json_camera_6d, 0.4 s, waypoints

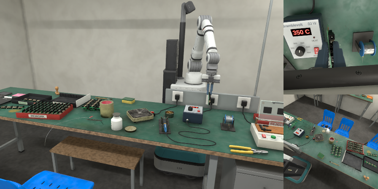R 444 -10 1333, -3 97 23, 95 9 -29, 8. Base. Camera 569, 0 -95 -30
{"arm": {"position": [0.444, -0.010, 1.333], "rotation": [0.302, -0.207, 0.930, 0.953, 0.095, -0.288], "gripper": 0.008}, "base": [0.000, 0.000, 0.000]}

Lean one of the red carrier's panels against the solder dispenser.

{"arm": {"position": [0.489, 0.078, 1.312], "rotation": [0.309, -0.268, 0.912, 0.951, 0.093, -0.295], "gripper": 0.000}, "base": [0.000, 0.000, 0.000]}
